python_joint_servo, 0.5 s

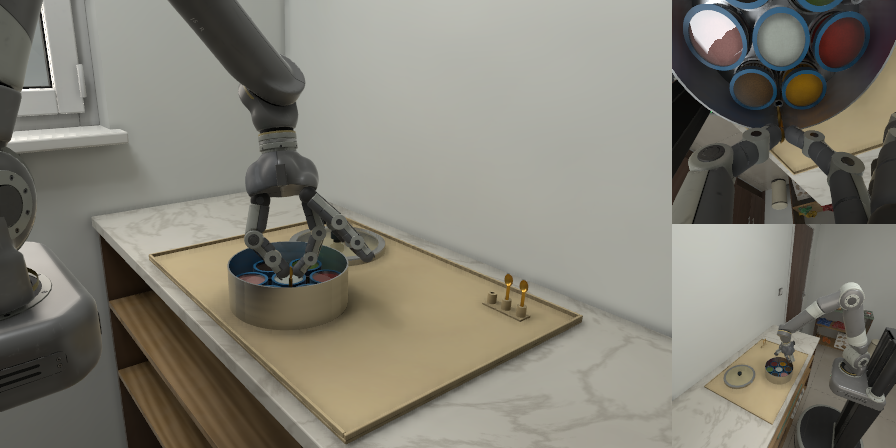R joints -37 20 -28 121 -24 58 34, 472 13 971, -8 -29 -95, 84 -54 9, 2, tips 0 -15 175, 30 117 164, 0 11 178, -30 115 165. Torso joints 762. Base. Camera 25 -630 1300, 61 73 -32, 77 -64 1
arm.servo_j([-0.649, 0.346, -0.495, 2.109, -0.419, 1.012, 0.590])
arm.gripper.move(0.002)
arm.move_thumb(0.000, -0.015, 0.175)
arm.move_index(0.030, 0.117, 0.164)
arm.move_middle(0.000, 0.011, 0.178)
arm.move_ring(-0.030, 0.115, 0.165)
torso.move(0.762)
base.move(0.000, 0.000, 0.000)

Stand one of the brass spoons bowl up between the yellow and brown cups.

arm.servo_j([-0.636, 0.390, -0.482, 2.120, -0.385, 0.947, 0.609])
arm.gripper.move(0.000)
arm.move_thumb(0.000, -0.014, 0.175)
arm.move_index(0.030, 0.120, 0.161)
arm.move_middle(0.000, 0.008, 0.178)
arm.move_ring(-0.030, 0.116, 0.164)
